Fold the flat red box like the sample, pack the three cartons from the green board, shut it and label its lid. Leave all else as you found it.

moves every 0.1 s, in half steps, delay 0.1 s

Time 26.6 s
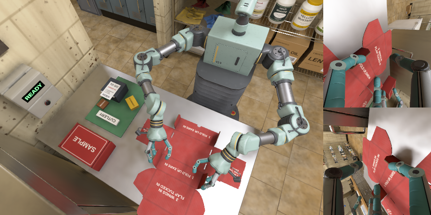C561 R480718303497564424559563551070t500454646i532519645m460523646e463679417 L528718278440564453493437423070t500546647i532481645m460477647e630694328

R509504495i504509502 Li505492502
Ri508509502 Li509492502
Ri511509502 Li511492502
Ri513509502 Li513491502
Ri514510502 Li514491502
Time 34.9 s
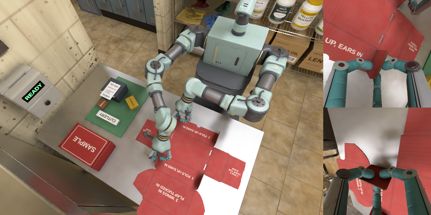C561 R479734305479588458579541545012t500485633i512507633m488507633e479675400 L506733357469591471423458452022t500518633i517490633m483490633e585675342

Rt500504500i495497499m505497499 Li495503500m505503500
R502496501t500505500i494497499m500500499 Li495503500m505503500
Rt500503498i494498496m506497496 Li495503500m505503500
Rt500509492i486493487m515491487 Li495503500m505503500
Rt500514486i479489477m523487477 Lt500497499i496502497m504502497
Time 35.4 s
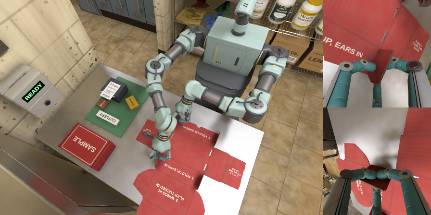C561 R479734305479588458579541545003t500490633i507503633m490505634e479675400 L506737358469590471423458452013t500521633i510495633m490495633e585677341

Rt500516486i478489475m525486474 Lt500489494i488507488m513506488
Ri479490477 Lt500483489i480511479m521510479
Rm525486475 Lt500483488i477512476m523511476
Lt500485490i476513476m522508480
hold
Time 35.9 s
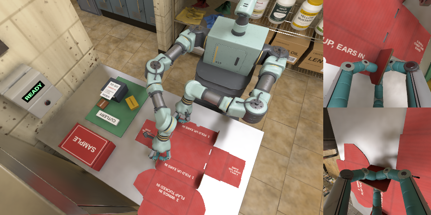C561 R479734305479588458579541545001t500491631i506501631m491505633e479675400 L506737358469591471423458452003t500513629i508496631m493501630e585677341

Lt500487491
Lm521507481
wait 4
R508496500 L505492495
R514496498 L508486485
R519496495 L510480475499500502500i477515474m521506480
